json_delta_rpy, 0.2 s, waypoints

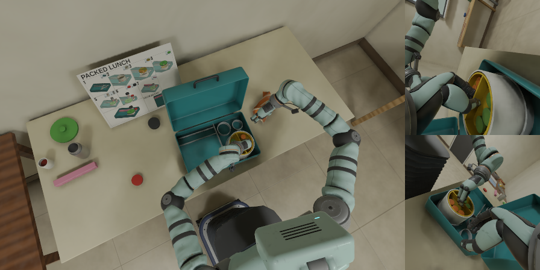R 541 -277 911, 0 0 -100, 0 100 0, 24, tips 13 21 105, 17 57 106, 3 58 105. L 482 -162 856, 37 -14 -92, 12 99 -11, 0, tips 13 -34 103, 17 -44 105, 4 -44 105. Base. Camera 327 171 1823, 27 -18 -95, -44 -90 5

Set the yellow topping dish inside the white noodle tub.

{"right": {"position": {"x": 0.3, "y": 0.0, "z": -0.5}, "rotation": {"roll": -0.2, "pitch": -0.1, "yaw": -0.3}, "thumb": {"thumb_x": 0.1, "thumb_y": -0.1, "thumb_z": 0.0}, "index": {"index_x": 0.0, "index_y": 0.1, "index_z": 0.0}, "middle": {"middle_x": 0.0, "middle_y": -0.1, "middle_z": 0.0}}, "left": {"position": {"x": 0.0, "y": 0.0, "z": -4.0}, "rotation": {"roll": 0.3, "pitch": 0.2, "yaw": 0.0}, "thumb": {"thumb_x": 0.4, "thumb_y": -20.5, "thumb_z": -10.0}, "index": {"index_x": -1.0, "index_y": 16.3, "index_z": -8.4}, "middle": {"middle_x": 0.0, "middle_y": 8.4, "middle_z": -4.6}}, "base": {"forward": 0.0, "left": 0.1, "turn_left": 0.0}}
